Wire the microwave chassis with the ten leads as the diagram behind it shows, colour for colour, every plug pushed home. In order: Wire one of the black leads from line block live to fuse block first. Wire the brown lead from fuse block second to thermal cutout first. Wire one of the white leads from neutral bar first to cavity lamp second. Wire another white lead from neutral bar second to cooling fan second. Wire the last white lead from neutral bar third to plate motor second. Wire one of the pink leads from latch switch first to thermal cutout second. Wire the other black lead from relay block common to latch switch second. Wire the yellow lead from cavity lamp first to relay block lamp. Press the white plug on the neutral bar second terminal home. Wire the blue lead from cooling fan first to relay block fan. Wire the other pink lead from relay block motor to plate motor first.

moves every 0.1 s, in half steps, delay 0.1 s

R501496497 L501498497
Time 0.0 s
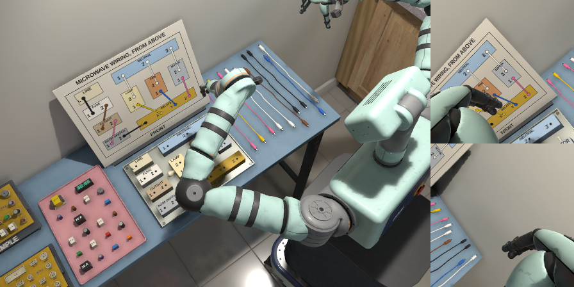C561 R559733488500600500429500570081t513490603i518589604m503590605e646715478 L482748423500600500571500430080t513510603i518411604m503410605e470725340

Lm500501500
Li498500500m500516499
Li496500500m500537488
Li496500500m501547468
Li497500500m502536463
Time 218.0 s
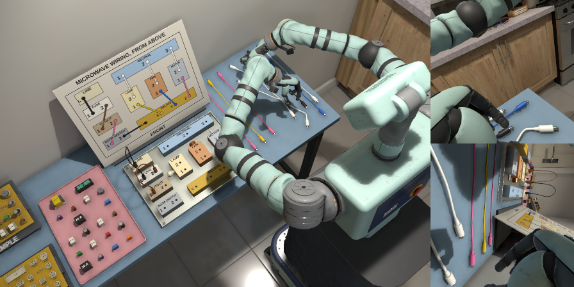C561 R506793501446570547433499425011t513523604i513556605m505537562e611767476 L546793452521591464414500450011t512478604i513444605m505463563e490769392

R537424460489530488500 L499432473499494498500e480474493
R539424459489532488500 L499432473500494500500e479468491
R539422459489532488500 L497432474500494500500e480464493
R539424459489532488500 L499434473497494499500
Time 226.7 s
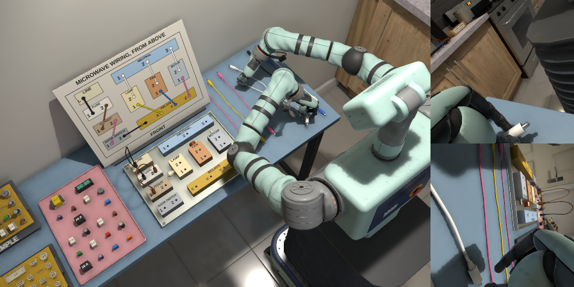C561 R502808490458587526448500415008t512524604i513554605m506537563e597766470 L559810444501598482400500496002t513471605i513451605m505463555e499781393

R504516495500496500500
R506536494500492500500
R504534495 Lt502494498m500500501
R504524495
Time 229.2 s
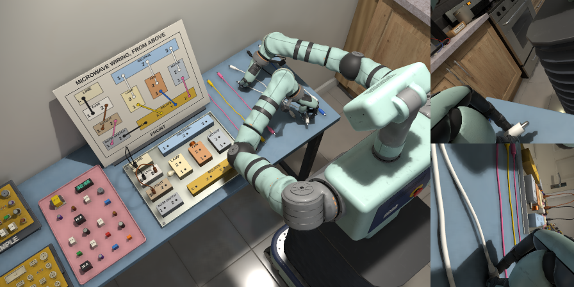C561 R502815489456587524452500412000t513532604i513551605m506537556e595770468 L559810444501598482400500496001t513471604i513451605m506463556e499781393

R503482501
R502472499t501507498i502490497m500500498
R502472496t500504499i501494498m500501498
R504482495t500503499i501495498m500500499
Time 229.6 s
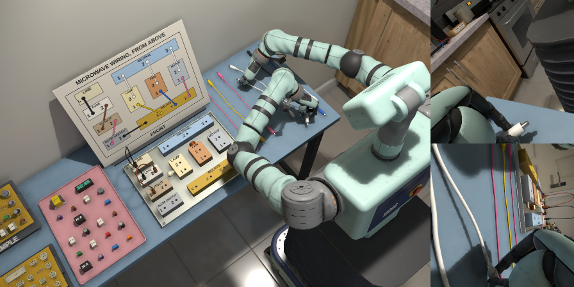C561 R503812490457587524451500413000t513531604i513550605m506537554e596768469 L559810444501598482400500496001t513471604i513451605m506463556e499781393

R502490496t500504499i500495499m500500501
hold
Rm500500502
hold
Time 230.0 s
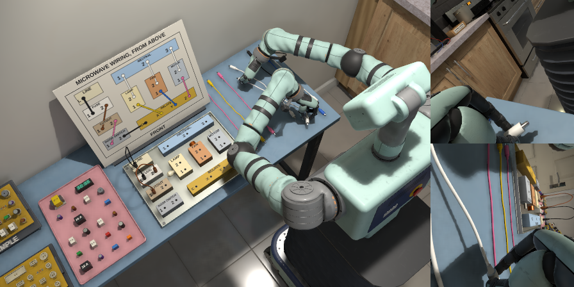C561 R503811490457587524452500413001t512530604i513551606m506537555e596768469 L559810444501598482400500496001t513471604i513451605m506463556e499781393

R500496496500508500500 L490496490500492500500
R497492495500518500500 L476494477500476500500e472518467
R494492494499524498500 L465492471497468499500i501506498
R493492492497526499500 L462492469497466499500t501493498i501507498m500500499
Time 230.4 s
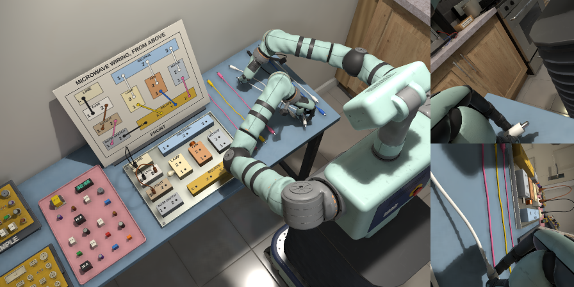C561 R502810490459587528444500417001t512530604i513550606m506537556e598768470 L556810441503598482401500484001t513471604i513451605m506463556e496783389

R494492494497526499500e509490508 L463492471497466499500t501492498i501508498m500500498
R494492494499526498500e505486509 L465494471497466499500t501491497i501509497
R496492498500524500500t501506498e498490505 L466494473497468499500t501490497i502511497m500500498
R495492498500520500500t501505499e495494498 L470494476497472499500t501489496i502512496
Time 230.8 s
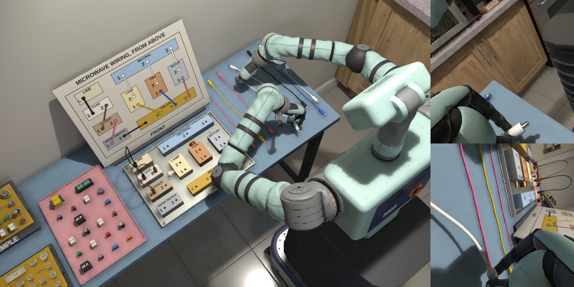C561 R501809489467588534428500430001t512530604i513550606m506537556e600766472 L547809435509598482409500459001t513471604i513451605m506463555e487786377

R494494501499518498500 L477496479497478499500m500499498
R493496504499514498500 L481498483500482500500
R492496507500510500500 L487500489500486500500t501491497i501509496
R492498509500506500500 L492500493497492499500t501494499i501506498
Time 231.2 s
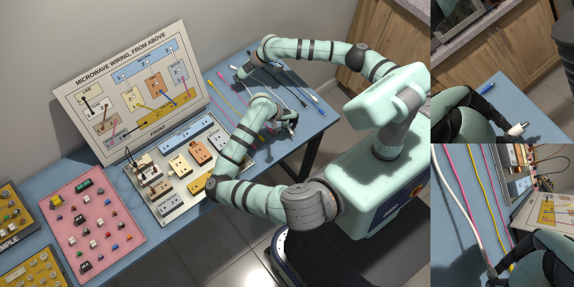C561 R499809490472588537420500440001t512530605i513550606m506537556e599765472 L542808431512598483417500444001t513471604i513452606m506462553e482787368

R491500512500504500500 L495500496t501495499i501505499m500501502
R492500514 L501500497
R493500508 L502500499i501506498m500501503
hold
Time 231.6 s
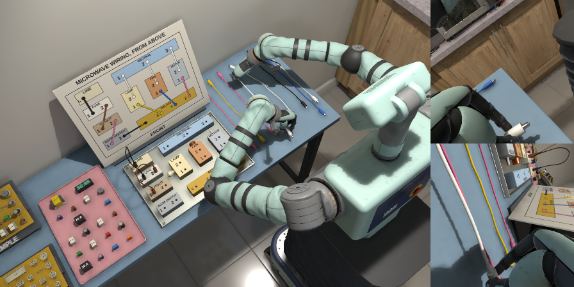C561 R496809493473589538419500442001t513530605i513550606m506537556e596764470 L541809431513598482418500442001t513471605i513451606m506463554e481787366

hold
hold
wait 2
L503498498
L505498497
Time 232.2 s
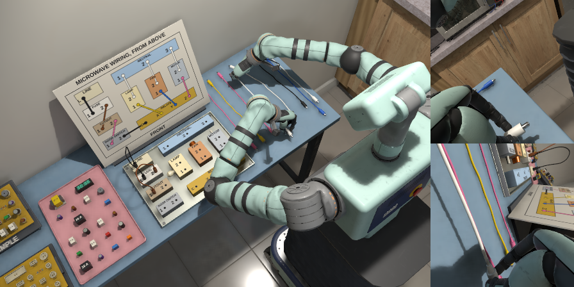C561 R496810494473588538419500442001t513530605i513550606m506537556e595764470 L541809431513598482418500442001t513471605i513451606m506463556e481787366

hold
hold
R502498499 L502500499
R502504499 L502506499
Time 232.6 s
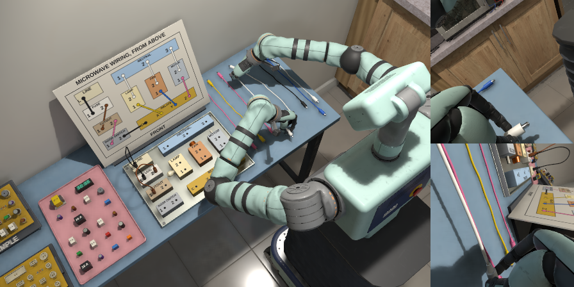C561 R496810494473588538419500442001t513530605i513550606m506537556e595764470 L542809430513598482418500443001t513471605i513451606m506463556e481787366

R500510500 L501512497t501494498
R502514499 L501514497t501493498i501507498
R503514498 L502514499t501492497i501508497m500500499
R504512495 L502514499501498502500t500495498i501505498m500499498
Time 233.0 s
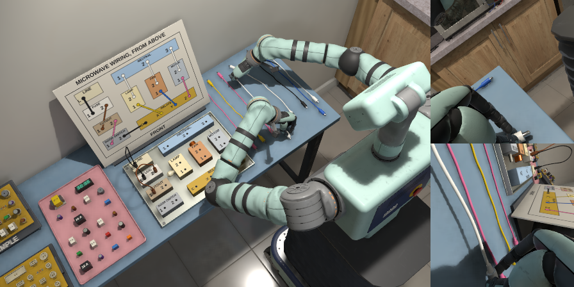C561 R496812494473588538419500442001t513530605i513550606m506537556e594765469 L541812430513598482418500443000t513468604i514455604m506463556e482789366

R506510494t500504499i501496499 L502512499t500496499m500500498
R506506494t500501500i500499500 L501510497t499501501i500500499m500500501
Rt500499500i500501500 L499508498500500500500t498509502i499494501m500499503
Rt500499500i500501500 Lt499512502i499489502m500500504
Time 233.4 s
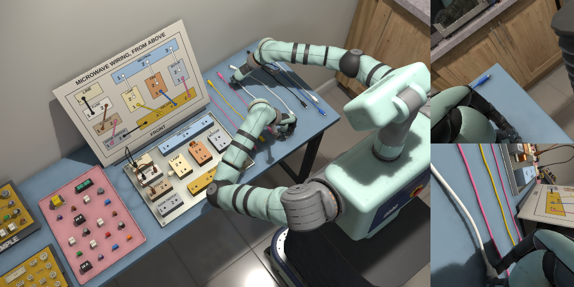C561 R497815493473588538419500442002t513530605i513551606m506537556e594767468 L542814430512598483419500442000t514465603i514455604m506463554e483790365

Rt500498500i500502500 Lt499511501
Rt500497500i499503500 Lm500500502
Rt500493500i499506500m500500501 Lm500500502
Rt500494500m500499503
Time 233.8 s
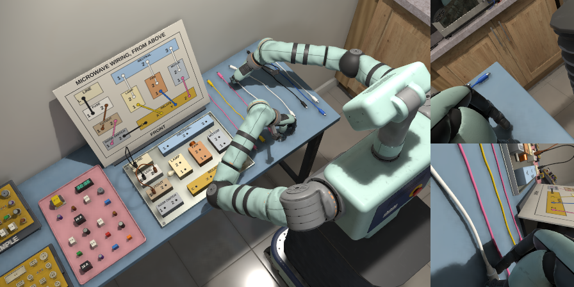C561 R496815493473588538419500442005t512528605i513553606m506537556e594767468 L541815430512598483419500442010t513476604i513445606m506463558e483791364

Rt500496500i500502500m500499504 Lm499500502
Rm499500504 Li499499499
R503494498m499499503 L502494499
R504484495504500502500m500500502 L502484499497500499500m500500501
